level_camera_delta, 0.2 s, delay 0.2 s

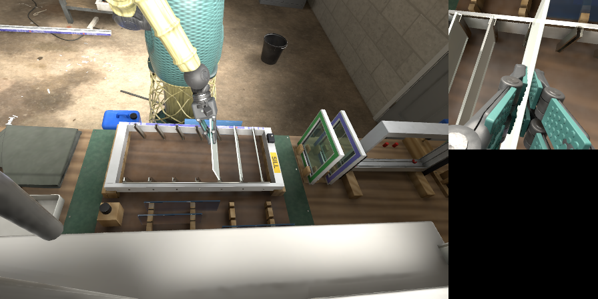R 56 696 528, 32 82 -47, -94 33 -6, 5. Base. Camera 1648, 12 82 56, 99 -15 0

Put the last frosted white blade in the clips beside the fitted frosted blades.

R506516497500500500495
